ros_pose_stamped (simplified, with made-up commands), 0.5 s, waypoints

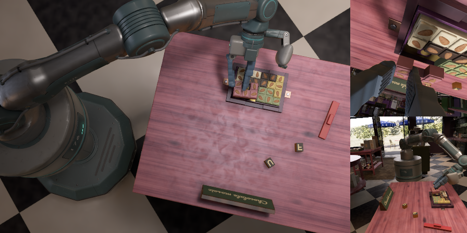R 620 297 72, 11 -74 -67, 99 15 0, 23. Base. Camera 513 -49 1272, -5 16 -99, 96 28 -1
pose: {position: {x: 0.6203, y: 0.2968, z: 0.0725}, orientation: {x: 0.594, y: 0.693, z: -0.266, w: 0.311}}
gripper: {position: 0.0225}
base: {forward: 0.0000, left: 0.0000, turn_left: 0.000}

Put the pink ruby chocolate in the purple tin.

pose: {position: {x: 0.6238, y: 0.3025, z: 0.0641}, orientation: {x: 0.622, y: 0.668, z: -0.277, w: 0.301}}
gripper: {position: 0.0188}
base: {forward: 0.0001, left: 0.0000, turn_left: 0.000}
